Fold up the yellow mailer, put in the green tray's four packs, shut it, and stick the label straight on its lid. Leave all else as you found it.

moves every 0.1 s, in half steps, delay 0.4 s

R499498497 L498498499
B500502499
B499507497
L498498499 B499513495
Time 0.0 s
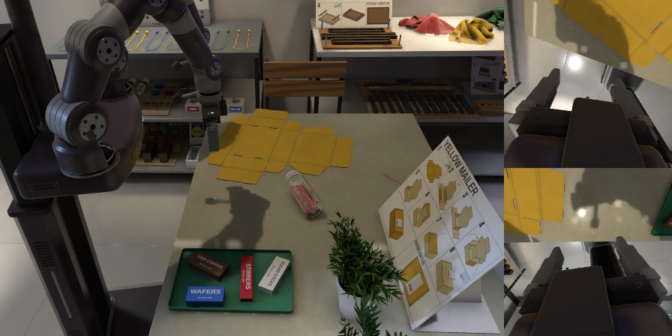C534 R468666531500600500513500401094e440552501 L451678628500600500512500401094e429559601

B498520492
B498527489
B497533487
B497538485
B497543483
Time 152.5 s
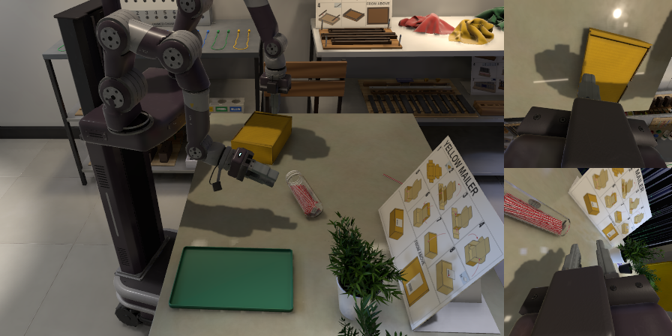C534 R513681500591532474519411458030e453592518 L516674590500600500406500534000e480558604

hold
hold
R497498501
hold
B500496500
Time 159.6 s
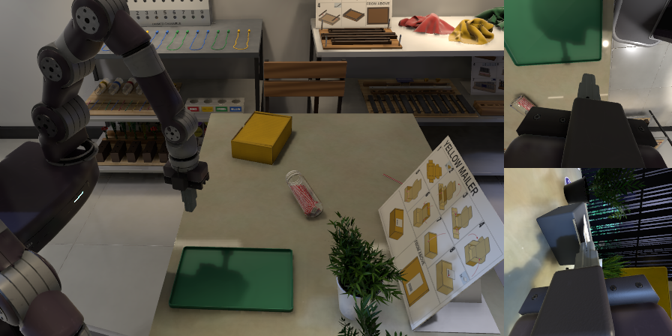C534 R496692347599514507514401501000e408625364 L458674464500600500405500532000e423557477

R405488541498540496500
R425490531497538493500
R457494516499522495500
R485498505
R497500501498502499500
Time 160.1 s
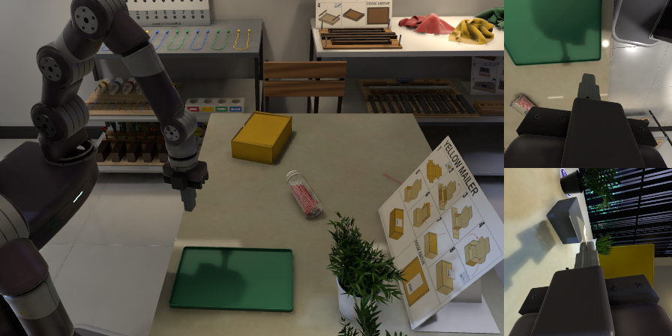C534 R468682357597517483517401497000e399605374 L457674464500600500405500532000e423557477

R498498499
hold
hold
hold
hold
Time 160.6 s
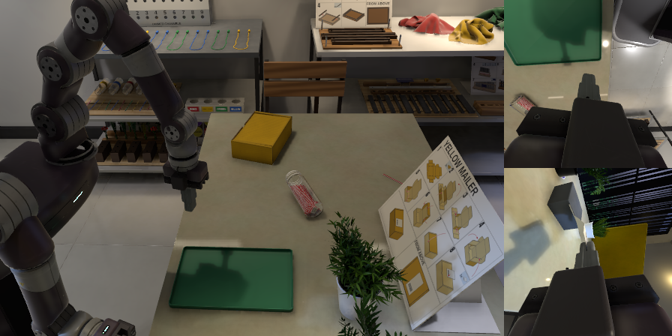C534 R458681361593514466513401495000e400604383 L458674464500600500405500532000e423557476

R498498503
hold
hold
hold
B500501500
B499505500
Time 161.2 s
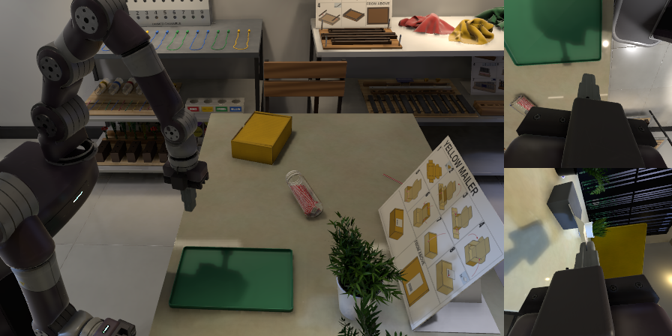C534 R458681361593514466513401495000e400604383 L458674464500600500405500532000e423557477

B498511500
B498516499
B497521499
B496527499
R499498502 B496533498
B495537498
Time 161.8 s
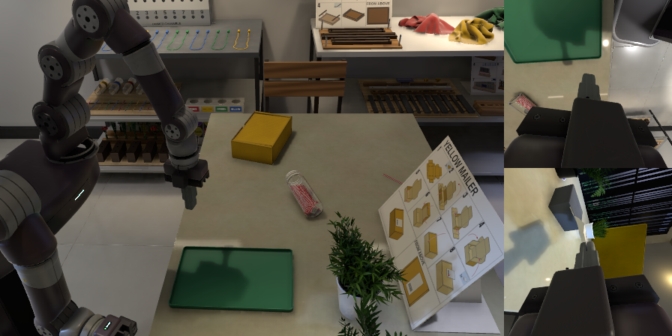C534 R458681364593514466513401495000e400604386 L458674467500600500405500532000e423557479

B494541499
B493546498
B493551498
B492555498
B492558498
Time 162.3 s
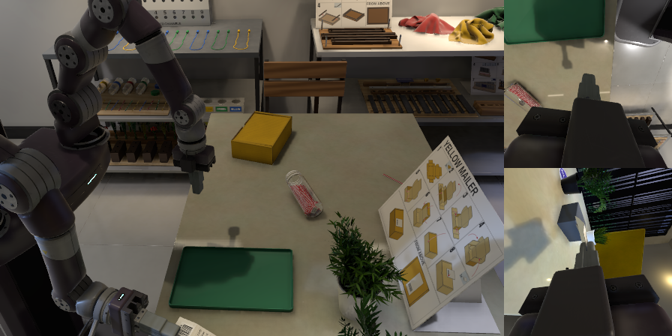C534 R461681381593514465513401495000e402604401 L461674484500600500405500532000e426557494

B492561497
B491564497
B491566497
B491568497
B490569497
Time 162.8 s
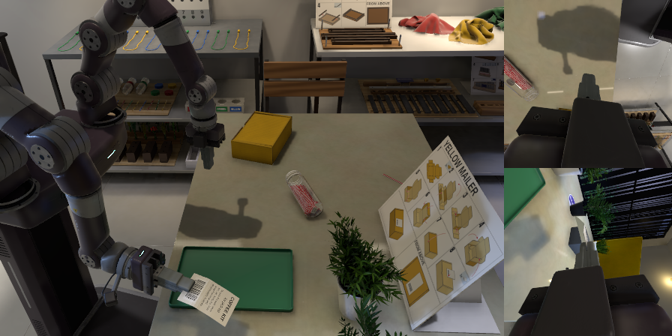C534 R465681410592514465513401495000e406604430 L466674513500600500406500533000e430557523

B490570497
B490570497
B490571498
B490571497
B490570497
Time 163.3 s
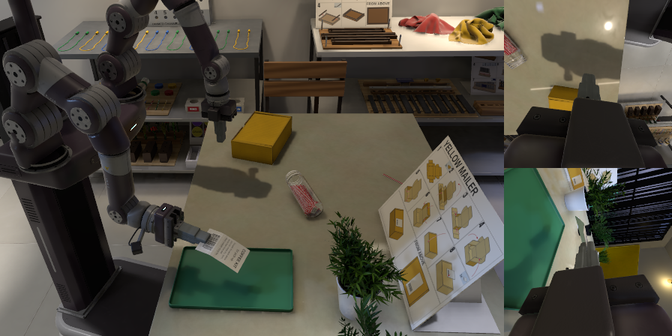C534 R470681446592514463513401495000e412604466 L472674549500600500406500534000e437557559

B490569497
B491568497
B491567497
B491563498
B491560498
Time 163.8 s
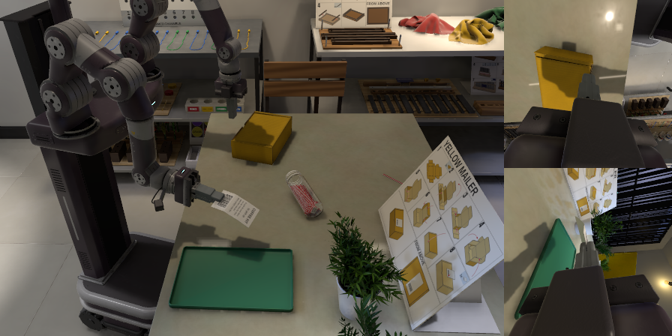C534 R476681485592514462513401495000e418604505 L480674588500600500406500535000e445557597

B492557498
B493554498
B493550498
B493546498
B494541498
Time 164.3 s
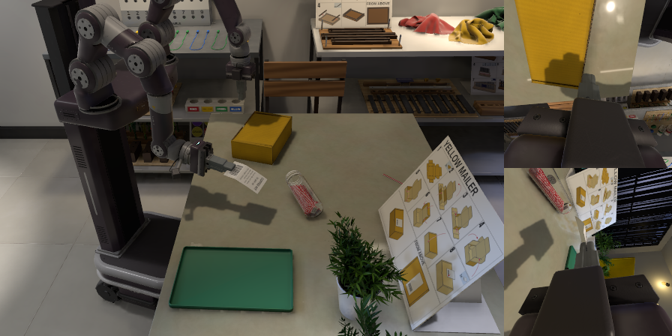C534 R482681519591514461513401495000e425604541 L487674622500600500407500536000e452557633

B495537498
B496532498
B496527499
B497522499
B498516499
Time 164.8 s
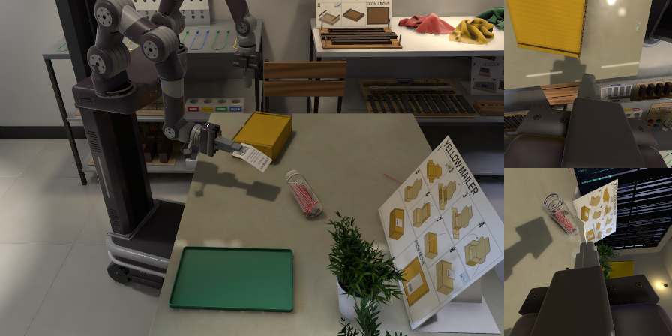C534 R487681544591514461513401495000e429604567 L492674647500600500407500537000e458557659

B498510500
hold
hold
hold
hold
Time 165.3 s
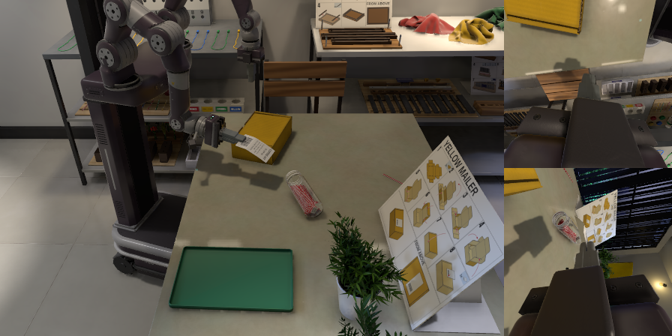C534 R489681556591514460513401495000e432604581 L495674659500600500407500537000e461557673

hold
R501498540e516500531 L522504483492498498500
R505500580e532502566 L545510460484498495500
R509502604500498500500e537504590 L562514449480498495500
R512502615500496500500e520504606 L571516440480498495500e520520494
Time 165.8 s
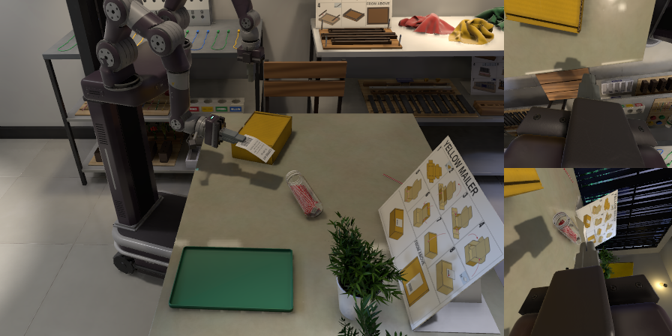C534 R489681556591514460513401494000e432604582 L495674659500600500407500537000e461557674

R510500618498496499500 L573516437480498495500e543542484
R507500619498496499500 L574514435479498496500
R508508615500496500500 L573514437478496494500
R508516603500494500500 L562516437480498495500
R505528569 L525512431486498496500
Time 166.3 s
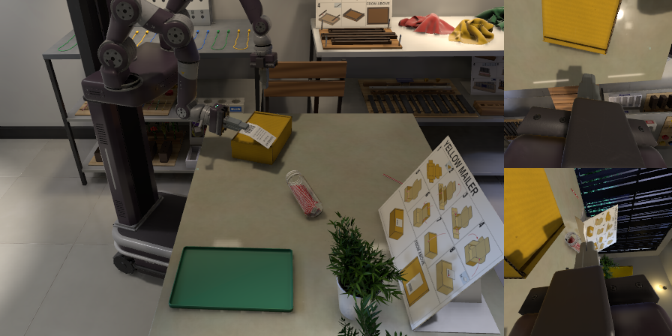C534 R492682581591514462513401495000e438605601 L510678646504599486407509535000e468563671

R500538531 L487510422
R497534510 L464512408
R492528502 L459516398
R493522500 L459524398
R495516501 L461534406
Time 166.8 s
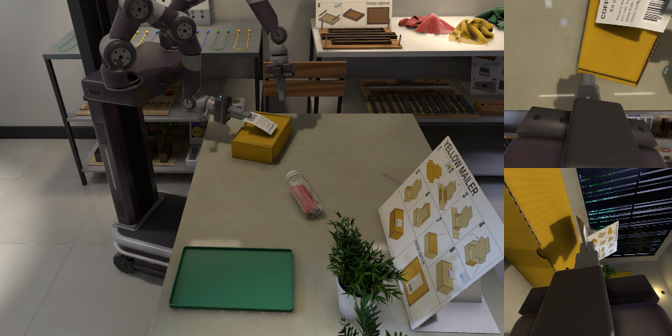C534 R494687606592514464513401496000e436609626 L523682629507596472406516531000e477575666

R496510502 L472544431
R497502501 L482548456
L490538478
L495526492
L497518501
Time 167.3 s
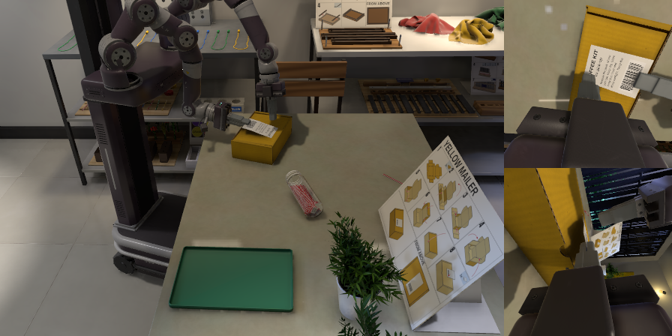C534 R493694607593514465513401496000e437617628 L513690603507596472406516531000e473581650

L497514501
L499510502
hold
hold
R497494501500500500514
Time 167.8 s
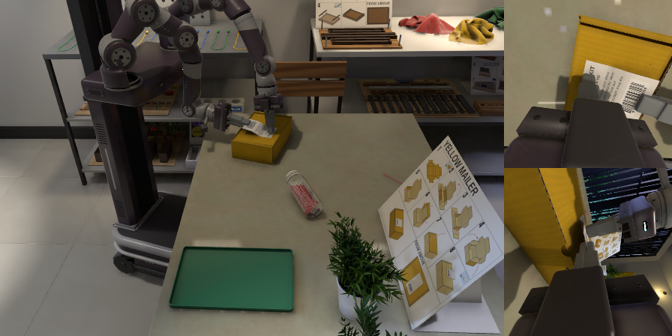C534 R493694607593514465513401495000e437617628 L512698598508595471406517531000e474589644

R497490501500498500500
R491492504500484500500
R484496504500470500500
R476498497498464499500
R471496487499466497500 L497506501
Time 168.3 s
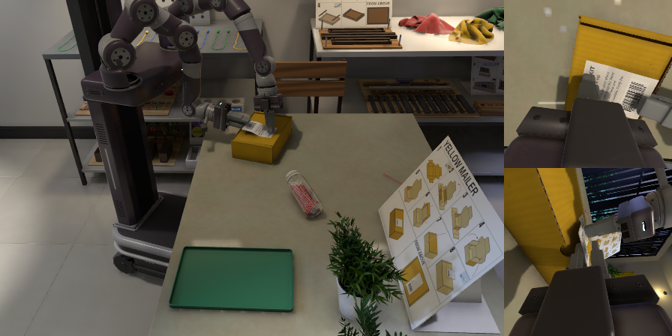C534 R493693607593514465513401495014e437617628 L512698598508595471406517531000e474590644

R469490458501478498500e517498410 L493492503e502504497
R467482426502492501500 L484476507e488476504
R468480403503502511500 L463478515
R467482389504508521526 L445496521
R471488382505510526500 L458514515
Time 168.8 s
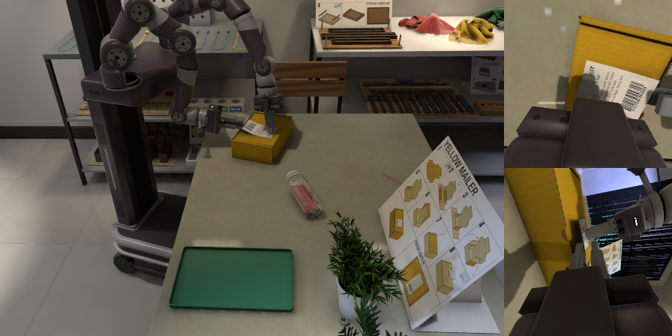C534 R487693605598514490514401499014e438617616 L512698598508595471406517531000e474589644

R478492386506512529500 L484522504
R485496402505514531500 L496520502
R490496424503514530500
R494496459502508520500 L494490506
R498498487500504507500 L486476508
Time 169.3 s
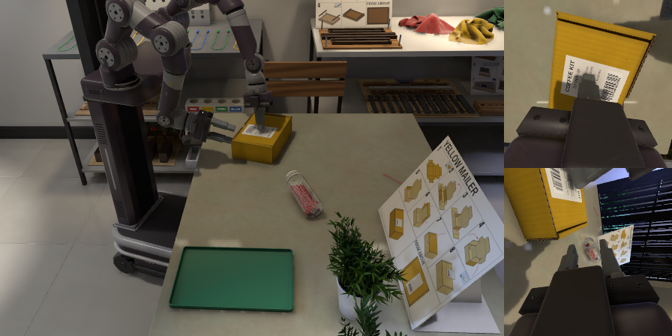C534 R478689576594531487530405495040e435605582 L502698602508595471406517530000e469584645

L466478514
L448496520
L460512516
L483522508
L498520503
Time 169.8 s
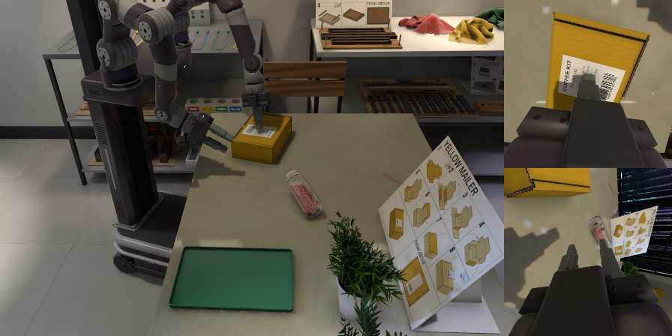C534 R477688562586547481546412490040e428592572 L500696602508595471406517530000e468583645

L499512502
L499508502
hold
hold
hold
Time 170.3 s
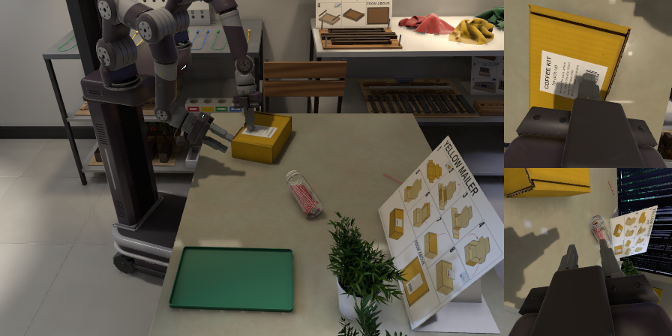C534 R476688562586547480546412490040e429592572 L494699605508595471406517531000e465583646

L500474504
L503440511500500500540
R498496503 L511426535500500500540
L521430566500500500540
L530450589500500500532
L535470601
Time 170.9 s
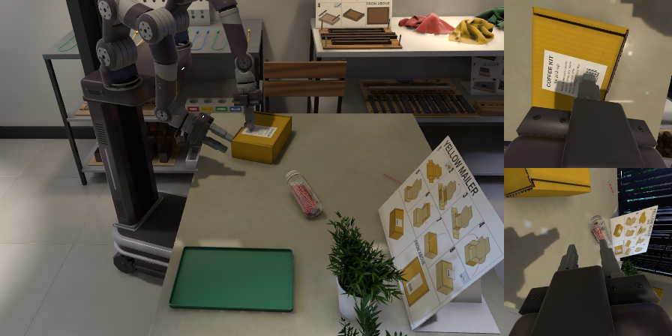C534 R477688562586547481546412490040e429592572 L494695605508596471406517531000e465581646

L537480604
L537482604
L535482601
L532482597
L528484585
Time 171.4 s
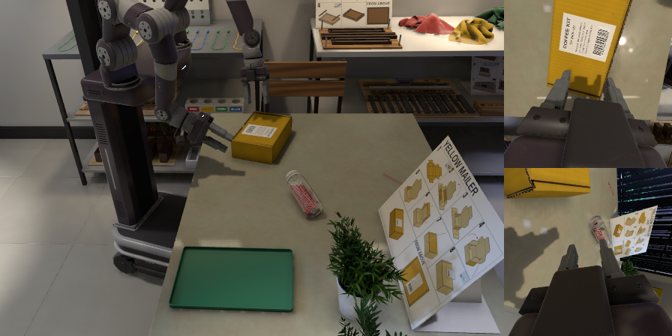C534 R476688562586547481546412490040e428592573 L501681626508595471406517531060e464568661

L523488566
L512494538
hold
L499498502
hold
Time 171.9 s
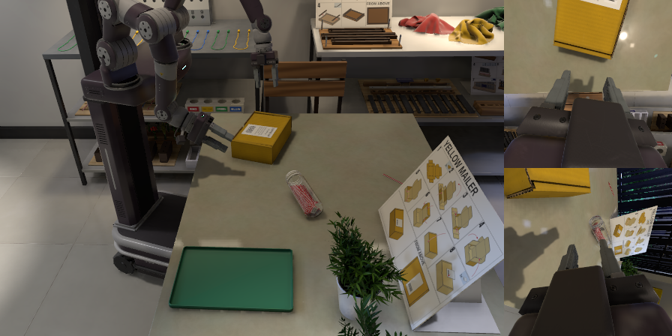C534 R477688563586547481546412490040e428592573 L510677651508595471406517531060e467565678

hold
hold
hold
hold
hold
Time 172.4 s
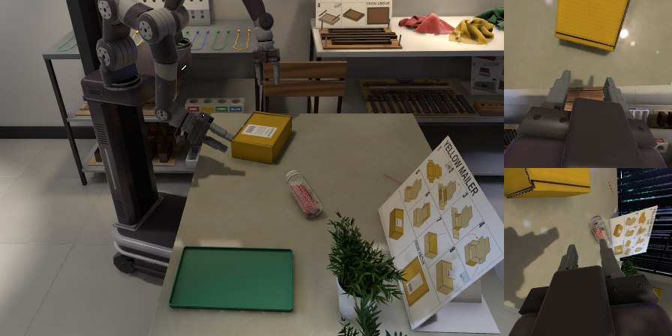C534 R477688562586547480546412490040e429592573 L512676654508596471406517531060e468565680

hold
hold
hold
hold
hold
